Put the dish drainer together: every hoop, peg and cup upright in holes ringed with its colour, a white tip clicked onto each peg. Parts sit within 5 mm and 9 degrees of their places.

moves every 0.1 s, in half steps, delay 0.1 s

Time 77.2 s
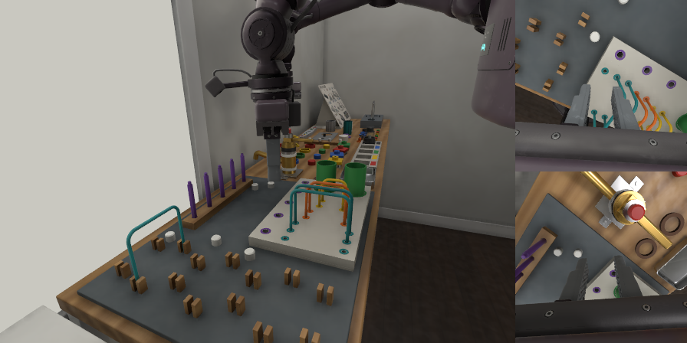C519 R516537455500600499595500532031e588445454 L503541357500600500498500600025e502443288

L414504480500444500500
L414506480500444500500
L412506481498444501500e495512512
L412506481498444501500
L413504482501444502500
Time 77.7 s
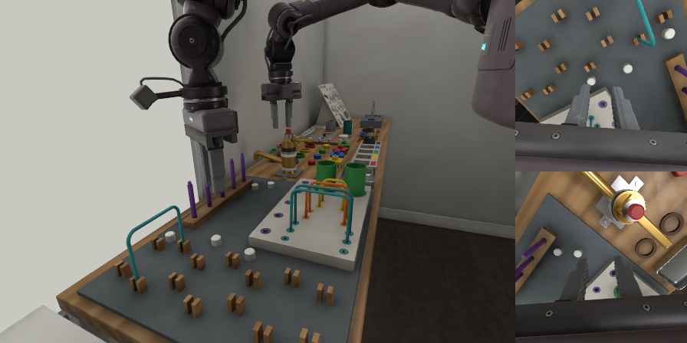C519 R516537455500600499595500532031e589445454 L478543352501600500446500584025e500447285

L416508479501444502500
L421510479500448500500
L437516484500458500500
L462524492499476503500
L485522496499490503500
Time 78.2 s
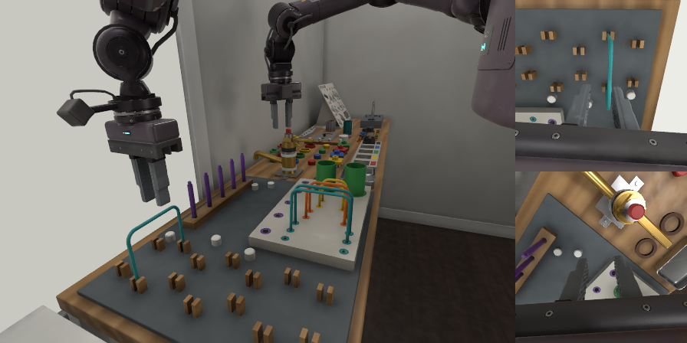C519 R516537455500600499595500532031e589445454 L455546347501600500412501548025e498453290

L499510498
hold
hold
hold
hold
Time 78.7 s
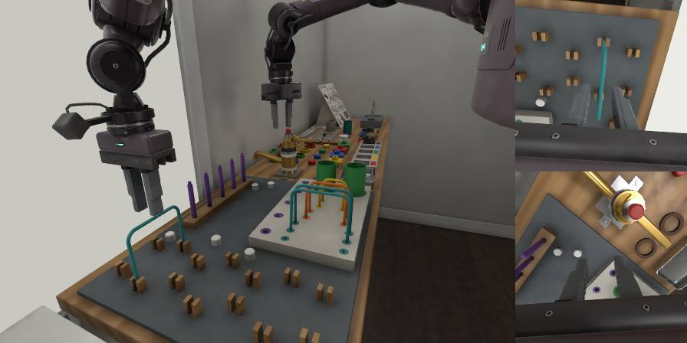C519 R516537455500600499595500532031e589445454 L453549347500600500410500544025e498456291

L502512499
L502526499500498500474
L502530499
L502526499
L504516498
